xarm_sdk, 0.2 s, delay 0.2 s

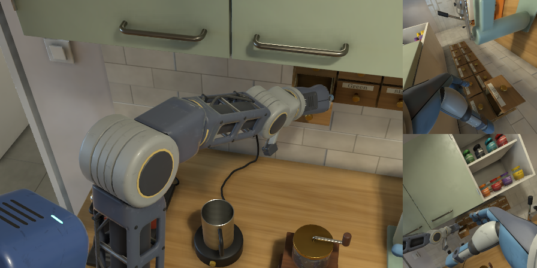R 557 -48 647, -21 97 -14, 97 23 12, 81, tips 13 -10 103, 18 89 104, 3 90 105, -11 90 102. L 723 362 487, 45 71 -55, -86 50 -7, 59, tips 13 11 103, 13 -86 105, 5 -37 62, -9 -34 55. Camera 131 -263 1210, 34 63 -70, 86 -51 -5
right.set_servo_cartesian([557.1, -47.9, 646.8, 139.2, -79.1, 143.8])
right.set_gripper_position(850)
right.move_thumb(12.5, -10.3, 103.3)
right.move_index(17.8, 89.0, 104.3)
right.move_middle(3.3, 89.6, 105.3)
right.move_ring(-10.6, 89.9, 102.2)
left.set_servo_cartesian([722.8, 361.7, 486.7, -172.9, 56.7, -114.2])
left.set_gripper_position(626)
left.move_thumb(12.6, 10.8, 103.1)
left.move_index(12.5, -85.7, 104.9)
left.move_middle(5.2, -36.6, 62.5)
left.move_ring(-8.6, -33.6, 55.5)

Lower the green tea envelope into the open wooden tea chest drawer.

finish()
